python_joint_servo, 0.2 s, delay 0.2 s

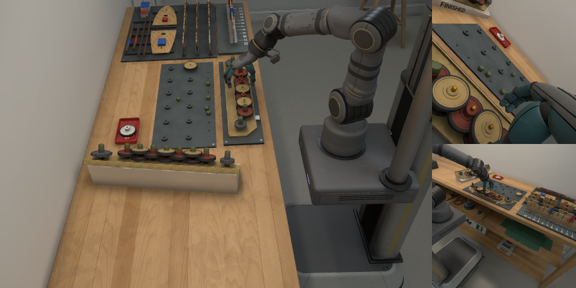R joints 73 -16 29 128 47 47 -71, 371 -154 881, 0 0 -100, 100 2 0, 59, tips 13 3 105, 20 75 105, 6 75 105. Torso joints 384. Base. Camera 427 983 1673, 2 -73 -68, -100 0 -4
arm.servo_j([1.267, -0.282, 0.510, 2.239, 0.818, 0.820, -1.237])
arm.gripper.move(0.059)
arm.move_thumb(0.013, 0.003, 0.105)
arm.move_index(0.020, 0.075, 0.105)
arm.move_middle(0.006, 0.075, 0.105)
torso.move(0.384)
base.move(0.000, 0.000, 0.000)

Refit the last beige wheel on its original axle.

arm.servo_j([1.258, 0.149, 0.577, 1.804, 0.485, 0.773, -1.000])
arm.gripper.move(0.060)
arm.move_middle(0.005, 0.075, 0.105)
